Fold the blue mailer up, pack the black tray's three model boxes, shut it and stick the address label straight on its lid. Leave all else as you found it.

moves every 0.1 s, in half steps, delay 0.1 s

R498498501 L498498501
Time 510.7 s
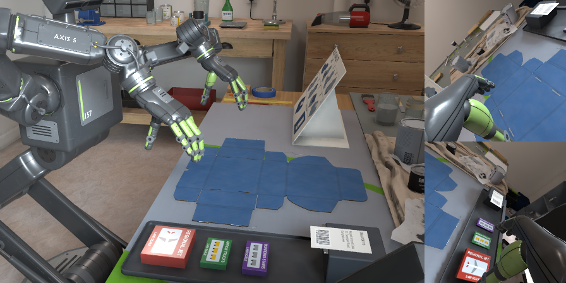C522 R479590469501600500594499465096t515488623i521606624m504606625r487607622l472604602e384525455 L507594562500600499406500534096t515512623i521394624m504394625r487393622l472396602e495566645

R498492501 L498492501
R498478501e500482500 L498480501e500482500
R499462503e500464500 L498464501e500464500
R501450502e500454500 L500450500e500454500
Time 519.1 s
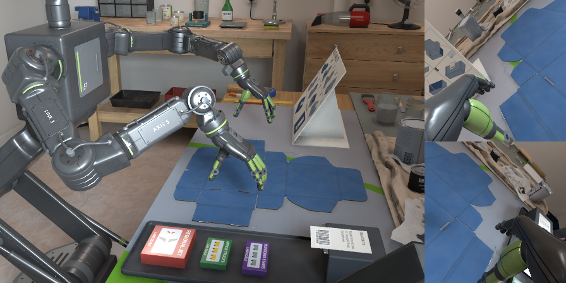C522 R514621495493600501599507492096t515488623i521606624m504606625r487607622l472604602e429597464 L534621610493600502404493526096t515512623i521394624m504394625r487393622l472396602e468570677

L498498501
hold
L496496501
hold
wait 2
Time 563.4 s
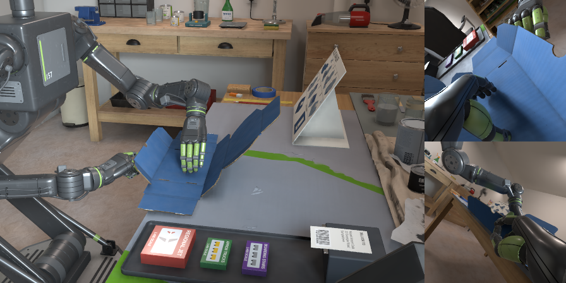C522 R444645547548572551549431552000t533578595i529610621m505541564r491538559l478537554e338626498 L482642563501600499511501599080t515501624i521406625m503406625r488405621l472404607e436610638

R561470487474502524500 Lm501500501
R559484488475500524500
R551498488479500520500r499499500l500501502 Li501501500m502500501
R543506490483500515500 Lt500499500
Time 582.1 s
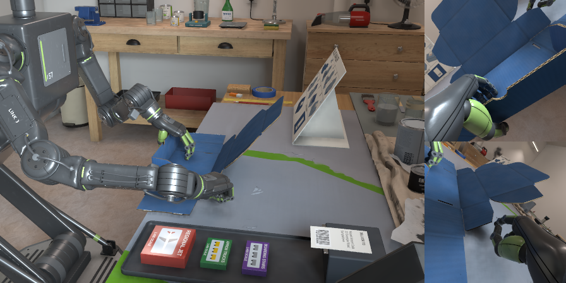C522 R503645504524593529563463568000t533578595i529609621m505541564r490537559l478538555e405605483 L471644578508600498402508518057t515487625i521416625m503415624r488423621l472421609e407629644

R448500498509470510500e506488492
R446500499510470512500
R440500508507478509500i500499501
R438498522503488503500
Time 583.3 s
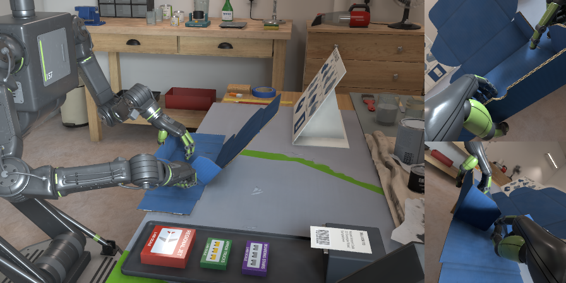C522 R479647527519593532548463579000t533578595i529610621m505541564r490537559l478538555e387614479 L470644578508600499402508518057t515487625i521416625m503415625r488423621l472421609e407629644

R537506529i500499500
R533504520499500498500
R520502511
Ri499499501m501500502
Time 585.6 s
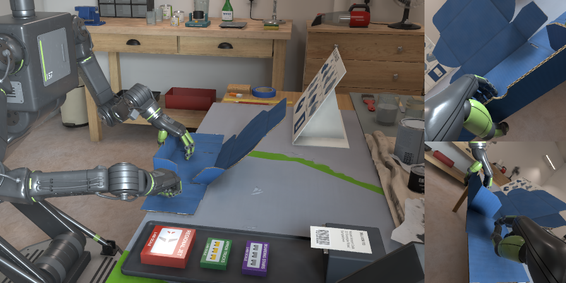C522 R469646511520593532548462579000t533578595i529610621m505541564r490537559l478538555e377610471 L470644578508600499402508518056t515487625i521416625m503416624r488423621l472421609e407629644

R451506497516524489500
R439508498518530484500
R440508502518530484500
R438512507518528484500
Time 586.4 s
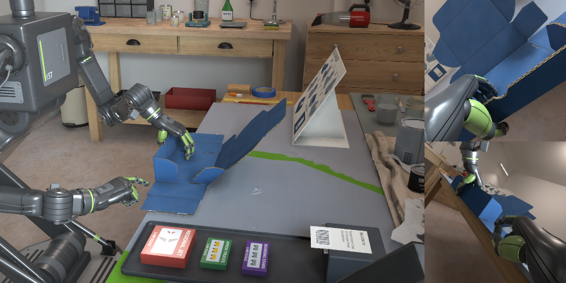C522 R446650512552575541558434547000t533578595i529610621m505541564r490537559l478538555e338618483 L470644578508600499402508518057t515487625i521416625m503416624r488423621l472421609e407629644

R469554515518516476500
R504566513515514479500
R532564510510510485500
R548538509506504492500
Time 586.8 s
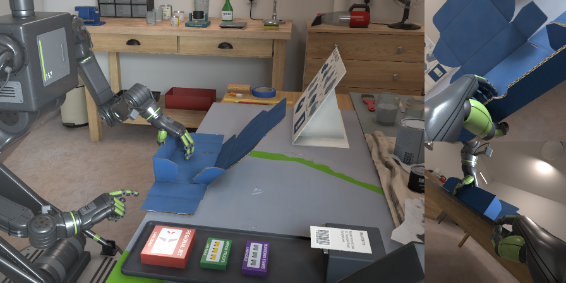C522 R442662515569559542551420531000t533578595i529610621m505541564r490537559l478538555e332627506 L470644578508600499402508518057t515487625i521415625m504415625r488423621l472421609e407629644

R552510506501500498500e547514497
R542492503e529504486
R527482501e513500488
R515474502e500498492
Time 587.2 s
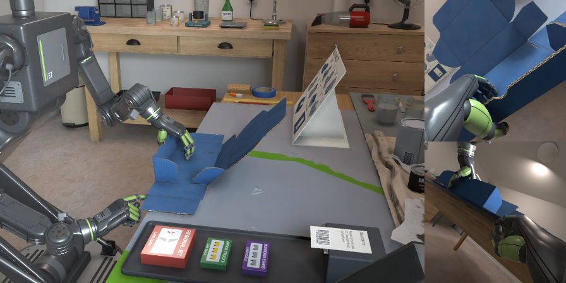C522 R451664515571557542549418529000t533578595i529610621m505541564r490537559l478538555e342631508 L470644578508600499402508518057t515487625i521416625m503415624r488423621l472421609e407629644

R507468502e491496490
R505464503500498500500
R507460504500494500500
R514452504497486505500
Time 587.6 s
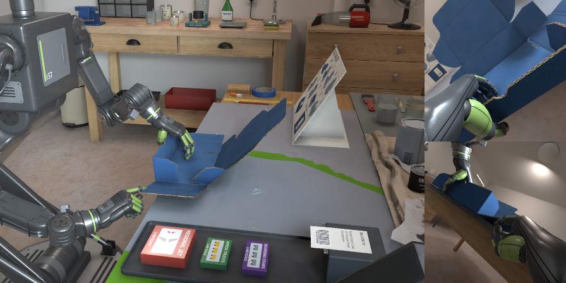C522 R453656516570557543548418531000t533578595i529608622m505541564r490537559l478538555e341629505 L470644578508600499402508518057t515487625i521416625m503415624r488423621l472421609e407629644

R519446509494482510500i500503499
R522448519491484513500
R519454530491490513500i500504498
R515460537491494511500i500505498e511478451
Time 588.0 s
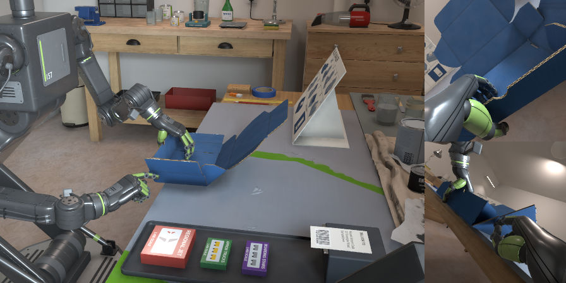C522 R456647519560564547551423540000t533578595i529607623m505541564r490537559l478538555e344626495 L470644578508600499402508518057t515487625i521416625m503415624r488423621l472421609e407629644

R508472535494498508500i500507498e504482463
R491498507502504499500
R476526475508508492500i501506497
R465542464507510490500i502503498
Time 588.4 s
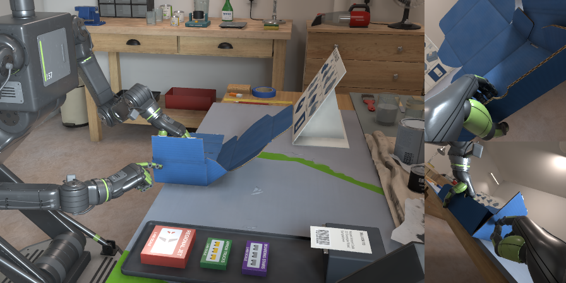C522 R455645520560565546552424539000t533578595i527612621m505541564r490537559l478538555e342625492 L470644578508600499402508518057t515487625i521416625m503415624r488423621l472421609e407629644

R455540467506508490500
R440524463
R429502453502502501500i501498501
R442484441504498513500i500497502e455460459
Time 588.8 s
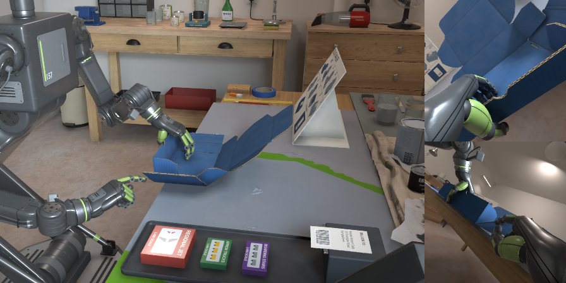C522 R445650513564562545550421535000t533578595i529614620m505541564r490537559l478538555e335625498 L470644578508600499402508518057t515487625i521416625m503415624r488423621l472421609e407629644

R462472432505494526500e475450426
R482464430509492531500i499498501e496444412
R495462437511494532500
R505464453512496534500
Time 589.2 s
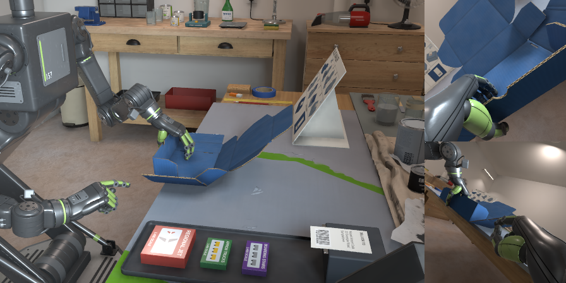C522 R437644499551569551563429533000t533578595i529610622m505541564r490537559l478538555e329616486 L470644578508600499402508518057t515487625i521416625m503415625r488423621l472421609e407629644

R515468471514498534500
R522468481517498533500
R525468485517500533500
R527468486517500533500
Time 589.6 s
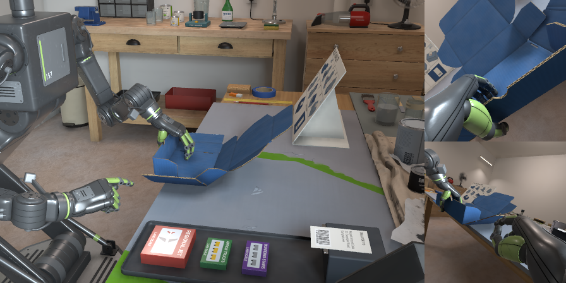C522 R439637493532573560578443527000t533578595i529610622m505541564r490537559l478538555e334605471 L470644578508600499402508518057t515487625i521416625m503415625r488423621l472421609e407629644

R527468486517500531500e541456453
R527466486517498531500
R527466484517500531500
R527466484517500533500
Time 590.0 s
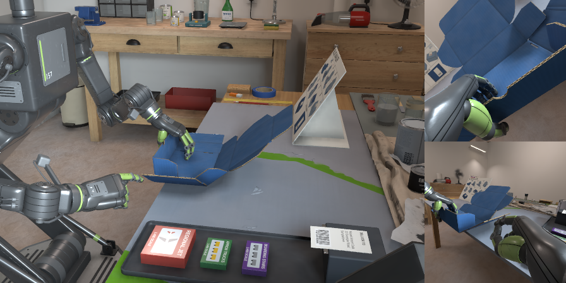C522 R445629489513569571590462520000t533578595i529610622m505541564r490537559l478538555e345594459 L470644578508600499402508518057t515487625i521416625m503415624r488423621l472421609e407629644

R525468487515500531500
R516478491509500518500
hold
hold
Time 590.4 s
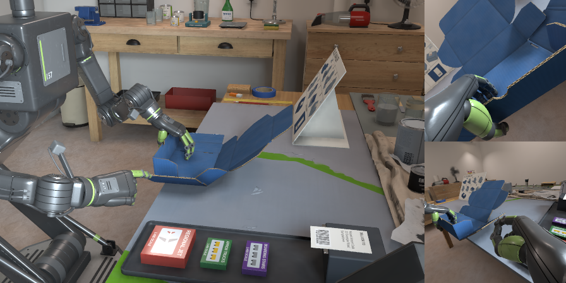C522 R448625487503565576595474518000t533578595i529610622m505541564r490537559l478538555e351591456 L470644578508600499402508518056t515487625i521416625m503416624r488423621l472421609e407629644

R501498502
R501498502500500500500
Rt501491510i499504498m500500505r500500501
Rt499466527i497508495m500507527r500500516l501498506
Rt490418527i494516489m499537548r498520546l500503531
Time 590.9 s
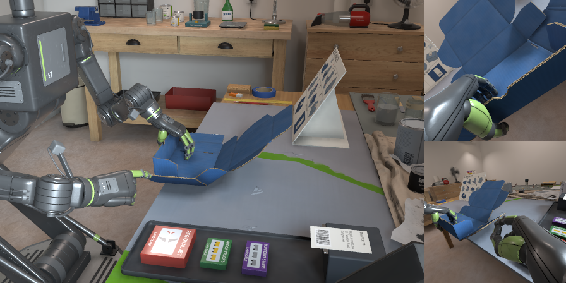C522 R447625487503564576595474518000t533577597i528611621m505540565r490537559l478538555e351591456 L470644578508600499402508518056t515487625i521416625m503415625r488423621l472421609e407629644

Rt485402504i494512491m498580539r497567552l495537549
Rt485424486i496508493m499581514r498585528l490581527
Rt491461483i498506495r500565501l491579498
Rt498486489r501528492l498548478
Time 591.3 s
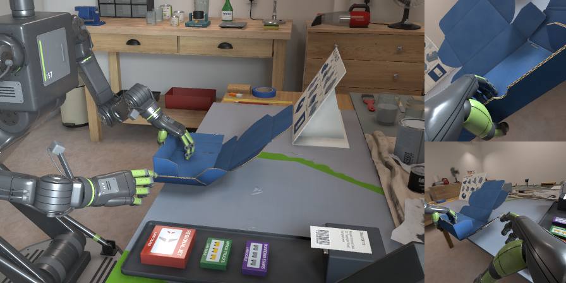C522 R447625487503564576595474518096t519477617i522625611m504612616r487596617l471576607e351591456 L470644578508600499402508518056t515487625i521416625m503415625r488423621l472421609e407629644

Rr500513494
Rm500502499r500508495l501505493
hold
Rt498501499i500498501m500499501r500500501l501500501
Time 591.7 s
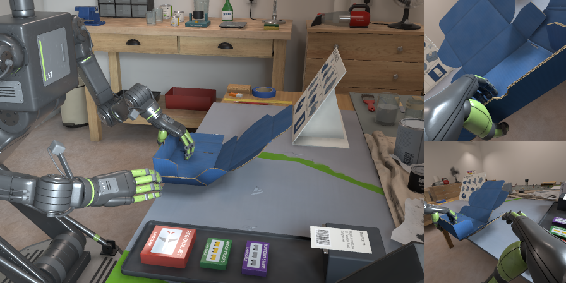C522 R447625487503564576595474518096t517463608i521630607m504630608r487629606l469624585e351591456 L470644578508600499402508518056t515487625i521416625m503415625r488423621l472421609e407629644

R528502505504504505500t498508507i500487510m500488510r500489509l502495506
R571506507510510514500t498512509m500488510r500488510l502494506
R598506510516514520500t499511508i500489508m500489508r500489508l501491509
R606508514517516522500t500508506m500494504l501495505
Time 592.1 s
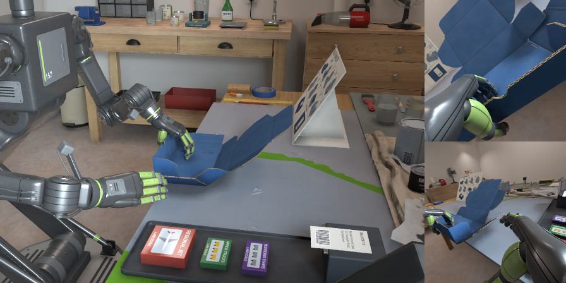C522 R454626488503562579596478514096t515470612i521620615m504621616r488621613l471619591e357594457 L470644578508600499402508518057t515487625i521416625m503415625r488423621l472421609e407629644

R604508515516516520500t500505503i500497502r500497502l500497502
R601508513516516520500t500500501i500498501m500499500l500498501
R599510514514514519500t500504501i500493503m500496501r500499501e596508531
R598512516511512516500t500498499i500500501m500499501e596502538
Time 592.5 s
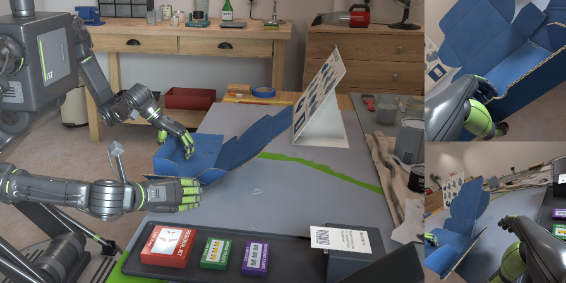C522 R476627491503551586600493501096t515478618i521614619m504615620r488616616l473611598e378600463 L470644578508600499402508518056t515487625i521416625m503416624r488423621l472421609e407629644

R591516522507510509500t500503501i500501500m500501500e591500543
R583518529t500513504i500495502m500497501
R561514539t500501500i500501499m500501500l499504497
R533508551m500501500
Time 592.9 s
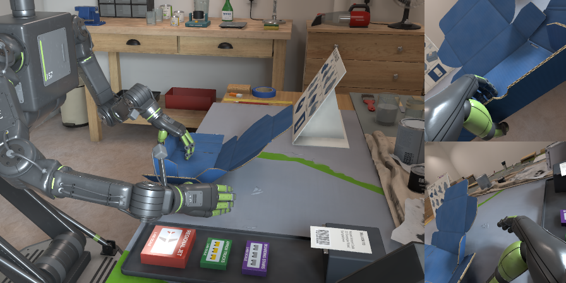C522 R496630496504546589600500495096t515483620i521612621m504614621r488615617l473609599e398600472 L470644578508600499402508518056t515487625i521417625m503416624r488423621l472421609e407629644

R516504556
R510502559l500501499
R508502560500500500500
R509502562
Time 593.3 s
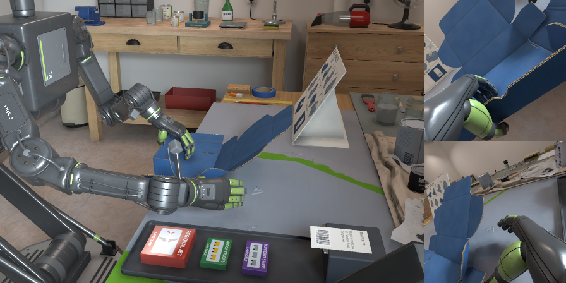C522 R502632509504546589600500495096t515480618i521614619m504615621r488615617l472610598e402603478 L470644578508600499402508518056t515487625i521417625m503416624r488423621l472421609e407629644

R511500561l499503498
R510500559
R509500562t501499500l499502498
R508500560e507504510
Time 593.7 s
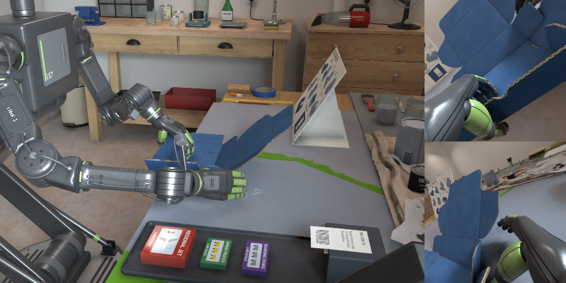C522 R504633521504546589600500495096t514480618i521614619m504615621r488615617l472612597e403605481 L470644578508600499402508518056t515487625i521417625m503416624r488423621l472421609e407629644

R499494548504500499500t502500500
R486484533512500497500
R474480520517500495500
R468476511519498495500t503500500
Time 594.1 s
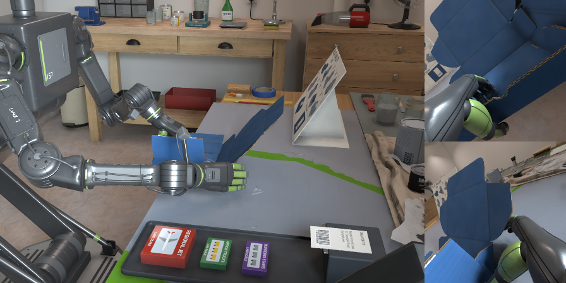C522 R504631529504543590600499496096t513480618i521614619m504615621r488615617l472612596e403606482 L471644578508600499402508518056t515487625i521417625m503416624r488423621l472421609e407629644

R465476510517498495500t504500501i501499501
R465476510514500498500
R465478510509500502500
R463480510504500505500
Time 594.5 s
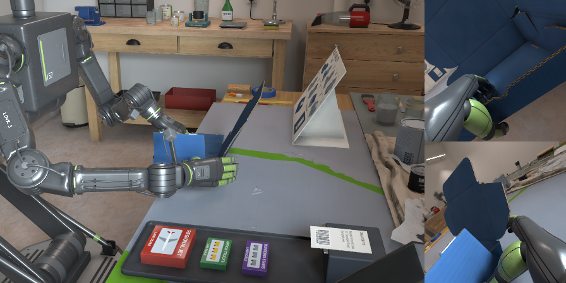C522 R497626531504531595600497496096t515479619i521614620m504615621r488615617l472612596e396610480 L470644578508600499402508518056t515487625i521417625m503416624r488423621l472421609e407629644

R461482509502500508500t502500500
R461486509500500508500
R461488511500500508500
R461490511500500508500
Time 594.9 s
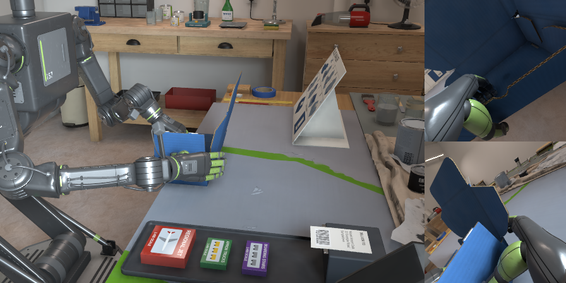C522 R489623533503529596600502497096t516480619i521614620m504615621r488615617l472612596e389609475 L470644578508600499402508518056t515487625i521417625m503416624r488423621l472421609e407629644

R470492511500508506500
R483494515498520507500i500500499e474476468
R495498518499528504500t500500499e483470467
R499504519500530500500e491470474
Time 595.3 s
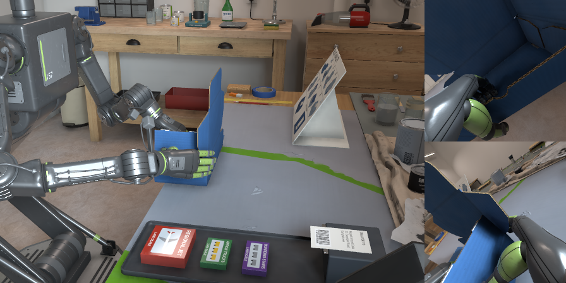C522 R483621535508529595599508489096t516479619i521613620m504615621r488615617l472612596e383606469 L470644578508600499402508518056t515487625i521417625m503416624r488423621l472421609e407629644

R497512519500526500500e494484485
R497516519500522500500t501502501i500502499m500499500r500495503l500496504e492506500
R499516519499516498500t500506502i500499500m500498500e488526516
R501518512499512498500t498507503i500498501e484538525
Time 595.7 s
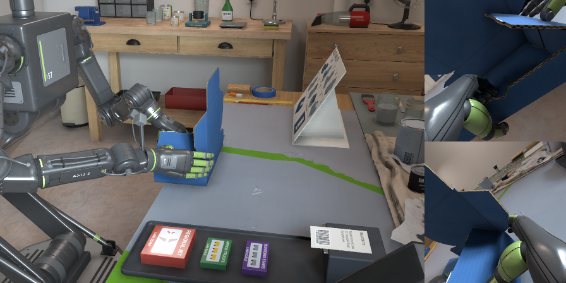C522 R483623537525529592595508471096t517479618i521615618m504615621r488614618l471611597e381602465 L470644578508600499402508518056t515487625i521417625m503416624r488423621l472421609e407629644

R502520508500508500500
R502520506498506501500m500499501
R502516506t497506502i500498501
Rt496507502i500497501m500498501r500497501
